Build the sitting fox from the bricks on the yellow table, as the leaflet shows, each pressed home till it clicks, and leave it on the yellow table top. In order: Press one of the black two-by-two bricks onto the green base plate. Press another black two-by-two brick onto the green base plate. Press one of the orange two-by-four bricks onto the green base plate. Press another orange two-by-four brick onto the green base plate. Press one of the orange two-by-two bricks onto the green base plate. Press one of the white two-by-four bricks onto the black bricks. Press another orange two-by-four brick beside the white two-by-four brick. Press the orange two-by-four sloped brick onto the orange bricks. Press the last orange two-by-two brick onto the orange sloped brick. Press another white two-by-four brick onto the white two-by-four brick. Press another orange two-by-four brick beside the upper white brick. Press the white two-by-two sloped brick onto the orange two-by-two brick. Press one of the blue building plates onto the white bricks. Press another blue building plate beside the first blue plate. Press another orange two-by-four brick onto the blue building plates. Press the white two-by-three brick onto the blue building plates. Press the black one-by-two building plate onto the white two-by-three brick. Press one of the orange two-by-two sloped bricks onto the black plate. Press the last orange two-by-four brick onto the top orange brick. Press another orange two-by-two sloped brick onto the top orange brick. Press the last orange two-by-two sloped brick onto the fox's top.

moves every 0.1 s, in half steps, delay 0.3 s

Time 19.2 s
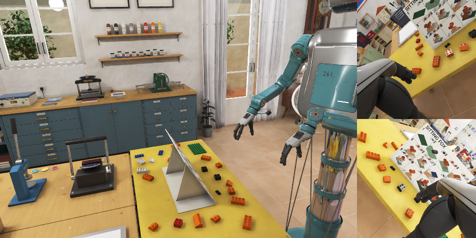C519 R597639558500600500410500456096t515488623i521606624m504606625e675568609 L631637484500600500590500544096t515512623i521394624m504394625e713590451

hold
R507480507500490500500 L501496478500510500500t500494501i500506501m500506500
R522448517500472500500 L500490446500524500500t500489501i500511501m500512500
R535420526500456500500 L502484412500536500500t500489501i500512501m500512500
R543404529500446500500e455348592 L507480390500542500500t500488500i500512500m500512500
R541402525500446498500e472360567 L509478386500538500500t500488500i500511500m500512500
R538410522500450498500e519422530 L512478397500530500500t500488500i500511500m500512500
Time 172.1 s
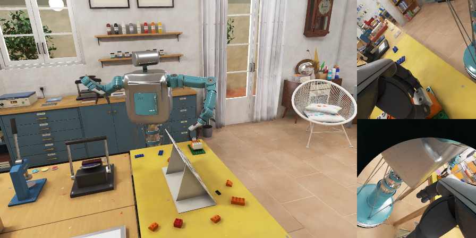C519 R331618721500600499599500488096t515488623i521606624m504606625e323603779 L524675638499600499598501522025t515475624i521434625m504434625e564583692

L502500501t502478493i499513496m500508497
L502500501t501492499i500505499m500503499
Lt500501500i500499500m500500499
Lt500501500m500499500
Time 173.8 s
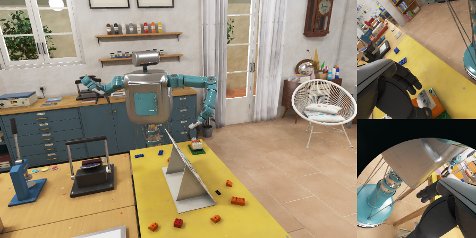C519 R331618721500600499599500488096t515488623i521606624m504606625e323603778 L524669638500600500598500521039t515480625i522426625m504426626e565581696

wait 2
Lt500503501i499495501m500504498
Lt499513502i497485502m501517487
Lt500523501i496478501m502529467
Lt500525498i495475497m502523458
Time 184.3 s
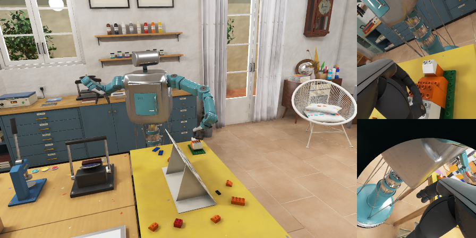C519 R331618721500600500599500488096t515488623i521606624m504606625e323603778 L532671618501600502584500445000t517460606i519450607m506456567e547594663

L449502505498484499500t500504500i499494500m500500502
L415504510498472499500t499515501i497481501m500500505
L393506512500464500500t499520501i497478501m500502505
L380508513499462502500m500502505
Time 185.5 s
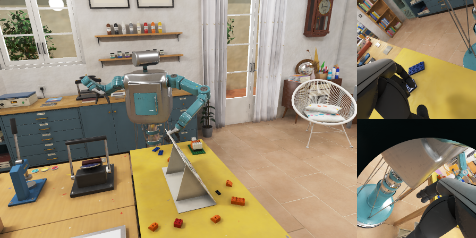C519 R331618720500600500599500488096t515488623i521606624m504606625e323603778 L478677623502600501600498502024t517481607i516426607m507457574e547596664

L411514509498472503500e461536480
L439510506498480503500e470532490
L470504502
hold
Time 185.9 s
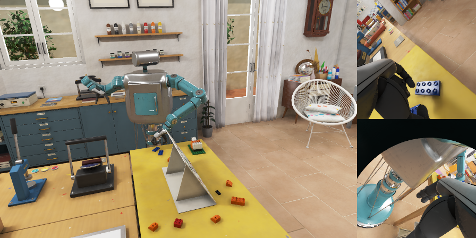C519 R331618720500600500599500488096t515488623i521606624m504606625e323603778 L456681626500600501597499526025t517481607i516426607m507457574e537601657

hold
hold
hold
L502502501
hold
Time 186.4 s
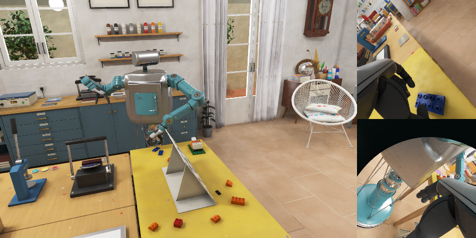C519 R331618720500600500599500488096t515488623i521606624m504606625e323603779 L452682626499600500595501530025t517481607i516425607m507457574e536603657

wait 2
L503518499499500497500
L503536499
L500542500
L498532499
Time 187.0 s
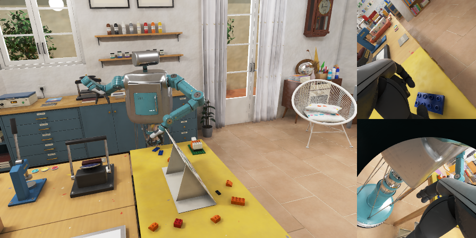C519 R331618721500600499599500488096t515488623i521606624m504606625e323603779 L453682626500600500595500530025t517481607i516425607m507457574e535604657

L500520500
hold
hold
Lt500498500i500502501
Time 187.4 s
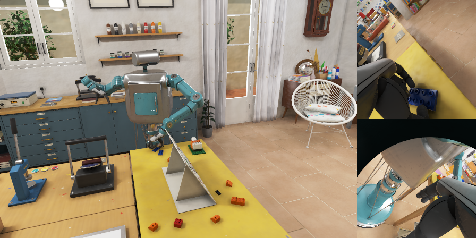C519 R331618720500600500599500488096t515488623i521606624m504606625e323603779 L453690626501600500595499530025t517481607i516426607m507457574e533607657

Lt500495500i500504501
hold
Li500505501
Lt500497500i500505501
Lt500503499i501505500
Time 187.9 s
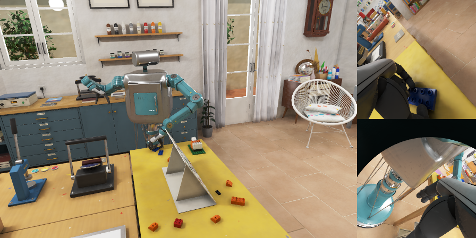C519 R331618721500600500599500488096t515488623i521606624m504606625e323603779 L453690626500600500595500530019t517477607i517429607m507457574e533607657

Li501505500
Lt500503500i500502500
L502502501t500497499i500502499m500500499
L502496501t500495499m500500497
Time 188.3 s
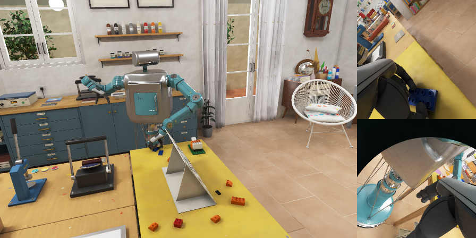C519 R331618721500600499599500488096t515488623i521606624m504606625e323603779 L453690626500600500595500530017t517477606i517433607m507457574e533607657

L502488501i500502499
L500480500i500503499m500500497
L500476500t500497500i501505499m500500498
L500484500t500496499i501506498m500500497
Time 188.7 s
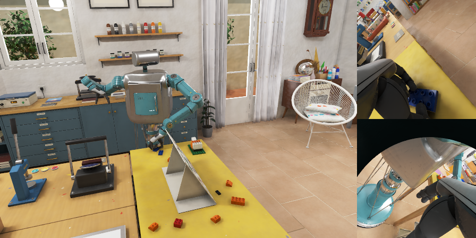C519 R331618720500600500599500488096t515488623i521606624m504606625e323603779 L453689626501600500595499530016t517476606i517434607m507457572e534606657

Li501507498
Lt500494498i501508497m500499498
hold
Lt500493497i501509496m500499498
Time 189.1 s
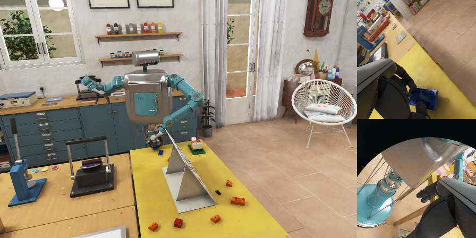C519 R331618721500600500599500488096t515488623i521606624m504606625e323603779 L453686626501600500595499530015t517475607i517434608m507457569e535605657

hold
Lt500492497i502510496m500500497
L498498499
Lt500491496i502511495m500500498
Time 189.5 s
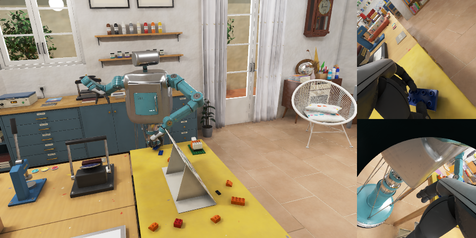C519 R331618721500600500599500488096t515488623i521606624m504606625e323603779 L453686626501600500595499530016t517475607i517434608m507456566e535605657

hold
hold
L516480498500494500500
L537462495500490500500
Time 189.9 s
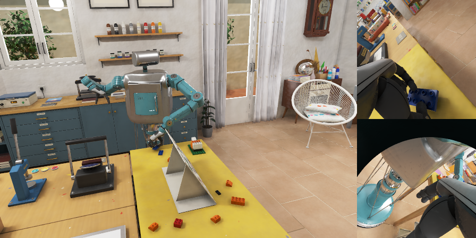C519 R331618720500600500599500488096t515488623i521606624m504606625e323603779 L453686626501600500595499530016t517475608i517434608m507456564e535605657

L565462492502482501500m500499499
L586474489502476501500
L599480487500474500500
L601482487500474500500
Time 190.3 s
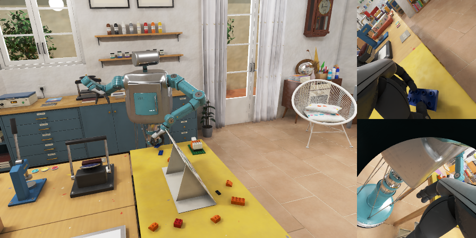C519 R331618721500600499599500488096t515488623i521606624m504606625e323603779 L460680625500600500593500537016t517475608i517434608m507455564e541601661

L602484485502472501500
L600484486502472501500
L601484487500472500500
L601484487500472500500
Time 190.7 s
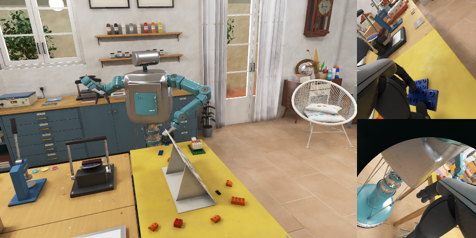C519 R331618721500600499599500488096t515488623i521606624m504606625e323603779 L483675622499600501582500557016t517475608i517434608m507455563e553595672

L601484487502472501500
L602484485502474501500
L602484485500474500500
L597488486500474500500
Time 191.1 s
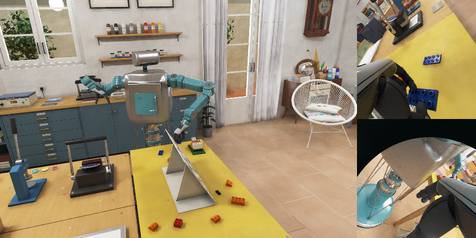C519 R331618721500600499599500488096t515488623i521606624m504606625e323603779 L502672620499600501571500570016t517475608i517434608m507455563e560589683

L576498489501478498500
L553508491501484498500
L528508497
L510504499
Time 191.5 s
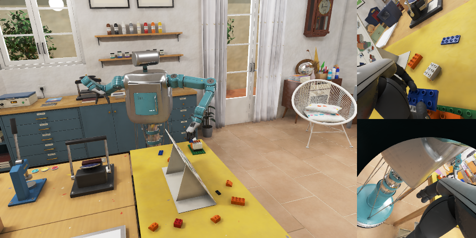C519 R331618721500600499599500488096t515488623i521606624m504606625e323603779 L521670617499600501557500582016t517475608i517434608m507455563e563584690

hold
hold
hold
L498502499502502501500
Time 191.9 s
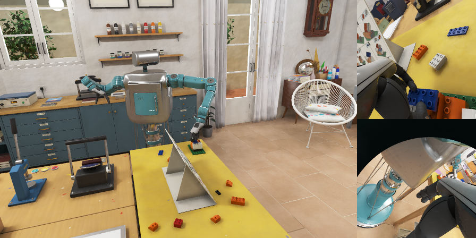C519 R331618721500600500599500488096t515488623i521606624m504606625e323603779 L525671616499600501555500584016t517475608i517434608m507455563e563584690

L498502499502506501500
L499504497
L499506497
L501508498
L500506500
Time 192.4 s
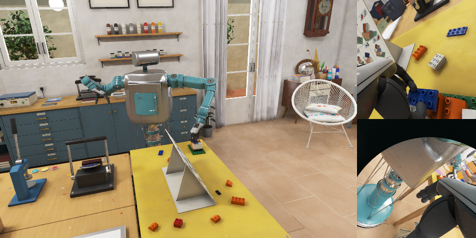C519 R331618720500600500599500488096t515488623i521606624m504606625e323603779 L525671616499600502557499582016t517475608i517434608m507455563e563585690

hold
hold
L500500500
L500494500
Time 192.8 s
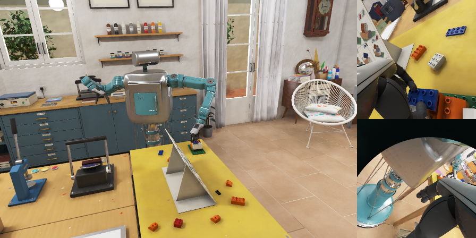C519 R331618721500600499599500488096t515488623i521606624m504606625e323603779 L525672616499600502557499582016t517475607i517434608m507455563e563585689

hold
L502498501
L502502501
L502506501
L500508500
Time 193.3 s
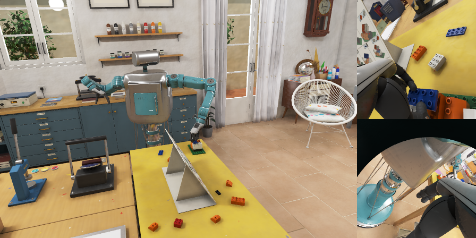C519 R331618721500600500599500488096t515488623i521606624m504606625e323603779 L525672616499600502557499582016t517475608i517434608m507455563e563585689

L499506502
hold
hold
L500514500
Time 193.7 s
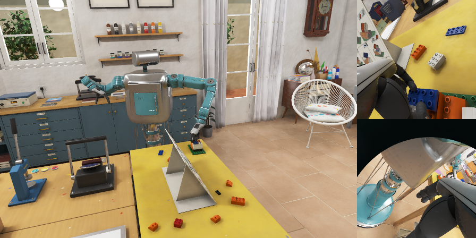C519 R331618721500600499599500488096t515488623i521606624m504606625e323603779 L525672616499600502557499582016t517475607i517434608m507455563e563585689

L500522500
L499526502
L499530502
L499526502
hold
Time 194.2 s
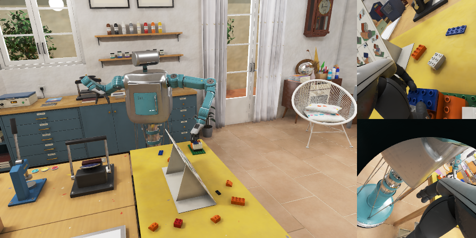C519 R331618721500600499599500488096t515488623i521606624m504606625e323603779 L525673616499600501557500582016t517475607i517434607m507455563e563586689

hold
L499512502
L499500502t500493498i501508498
L499498502t500498499i500503499
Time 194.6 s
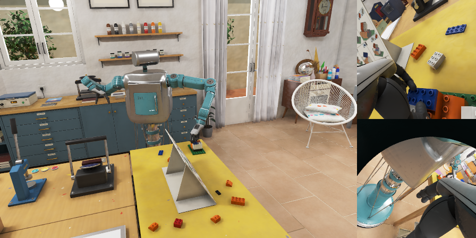C519 R331618721500600499599500488096t515488623i521606624m504606625e323603779 L525674616498600501557500582017t517476606i517434607m507455563e562586689

Lt500501499i500500499
Lt500502500i500499500
Lt500503500i500498499
Lt500503500i500496500m500500501
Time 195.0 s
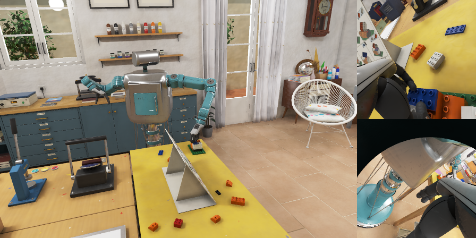C519 R331618720500600500599500488096t515488623i521606624m504606625e323603779 L525673616499600502557499582016t517475607i517433607m507455563e563586689

Lt499504499i499493500m500501505
Lt499503500m500500506
Li499496501m500500506
Lm500500505
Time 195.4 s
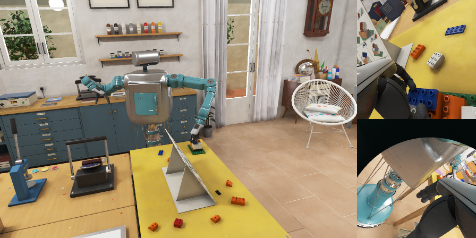C519 R331618721500600500599500488096t515488623i521606624m504606625e323603779 L525673616499600502557499582022t517479606i517429607m507455565e563586689

L496498500m500501504
L475490498500502500500m500501504
L448482495500506500500
L416488493500510500500e489504469
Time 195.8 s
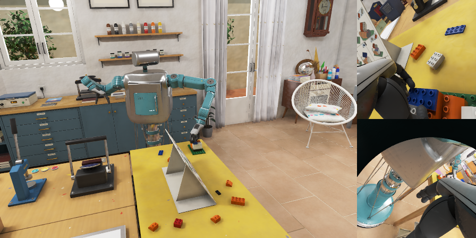C519 R331618721500600500599500488096t515488623i521606624m504606625e323603779 L525673616499600502557499582026t516481606i516426608m507456572e563586689

L391500492498512499500
L381514490498514499500
L381524492498514499500
L381528492498512499500
